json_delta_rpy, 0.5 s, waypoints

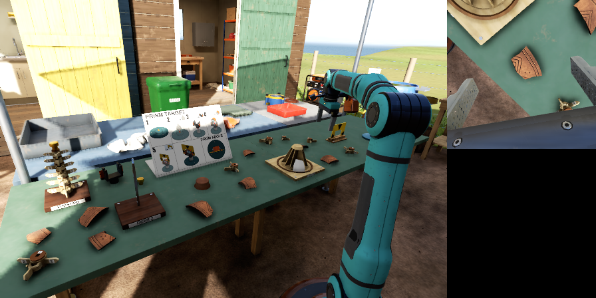R 462 -525 219, 4 -4 -100, 79 -61 6, 110. Base. Camera 17 684 599, 62 -66 -41, -72 -70 3

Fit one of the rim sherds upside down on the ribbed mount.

{"arm": {"position": {"x": -31.1, "y": -49.1, "z": -72.6}, "rotation": {"roll": 6.7, "pitch": -5.9, "yaw": -52.6}}}
